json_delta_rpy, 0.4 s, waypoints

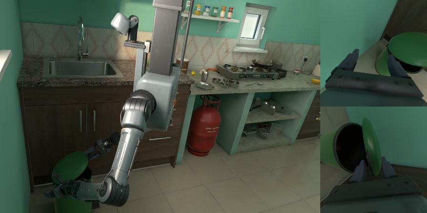R 401 -50 483, 72 46 -51, 43 27 86, 45. L 448 260 463, 75 -34 -57, -38 -92 6, 83. Base. Camera -170 1155 1481, 11 -90 -41, -97 -18 13

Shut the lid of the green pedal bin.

{"right": {"position": {"x": -25.7, "y": -18.1, "z": -61.1}, "rotation": {"roll": 2.9, "pitch": -4.6, "yaw": -0.1}}, "left": {"position": {"x": 0.5, "y": 0.5, "z": 0.2}}, "base": {"forward": -0.1, "left": -0.1, "turn_left": 0.0}}
